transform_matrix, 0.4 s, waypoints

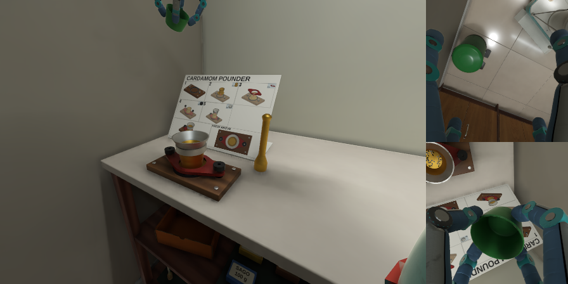R 542 -283 389, 43 1 -90, 75 -56 35, 45, tips 0 -28 123, 29 0 123, 0 30 123, -30 0 122. L 352 320 320, 0 0 -100, 0 -100 0, 126, tips 0 73 123, 73 0 123, 0 -73 123, -73 0 123. Base. Head -40 23. Camera 148 -59 263, 71 -59 -39, -64 -77 0
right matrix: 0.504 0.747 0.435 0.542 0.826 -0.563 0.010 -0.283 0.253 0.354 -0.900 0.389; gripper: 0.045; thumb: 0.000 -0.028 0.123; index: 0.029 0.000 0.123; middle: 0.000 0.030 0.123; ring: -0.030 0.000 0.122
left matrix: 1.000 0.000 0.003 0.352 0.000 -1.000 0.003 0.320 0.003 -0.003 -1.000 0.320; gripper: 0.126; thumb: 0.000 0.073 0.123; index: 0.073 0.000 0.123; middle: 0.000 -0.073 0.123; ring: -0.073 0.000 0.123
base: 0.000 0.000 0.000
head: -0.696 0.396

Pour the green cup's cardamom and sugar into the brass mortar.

right matrix: 0.161 0.924 0.346 0.577 0.984 -0.121 -0.134 -0.385 -0.083 0.362 -0.928 0.390; gripper: 0.030; thumb: 0.000 -0.020 0.121; index: 0.015 0.003 0.118; middle: 0.000 0.015 0.117; ring: -0.016 0.003 0.117
left matrix: 1.000 0.000 0.003 0.352 0.000 -1.000 0.003 0.319 0.003 -0.003 -1.000 0.320
